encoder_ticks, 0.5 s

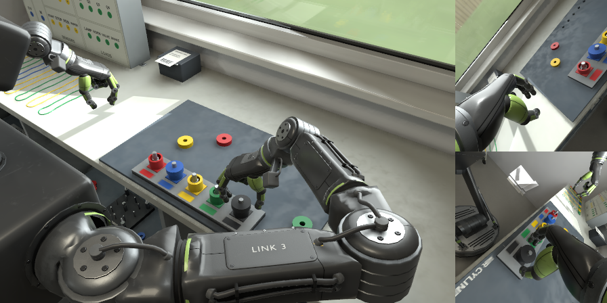R joints 94 52 -101 104 123 -62 -64, 406 -149 74, -1 -1 -100, -25 97 -1, 58, tips 15 10 124, 24 83 125, 7 83 126, -10 41 66, -21 39 59. L joints 77 86 -66 125 84 -65 21, 408 319 159, -1 0 -100, -94 34 1, 31, tips 15 -24 124, 24 -70 125, 6 -70 125, -10 -40 66, -21 -39 60. Torso joints 398. Base. Camera -62 -485 709, 59 48 -65, 61 -79 -2
3113,2642,895,3226,3452,1341,1316,58,15,10,124,24,83,125,7,83,126,-10,41,66,-21,39,59,2925,3030,1297,3468,3001,1307,2282,31,15,-24,124,24,-70,125,6,-70,125,-10,-40,66,-21,-39,60,398,0,0,2048

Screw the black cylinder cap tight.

3102,2427,904,3018,3494,955,767,59,15,10,124,24,83,125,7,84,126,-10,41,67,-21,39,59,2926,3031,1298,3469,3004,1305,2282,31,15,-24,124,24,-70,125,6,-70,125,-10,-40,66,-21,-39,59,397,0,0,2048
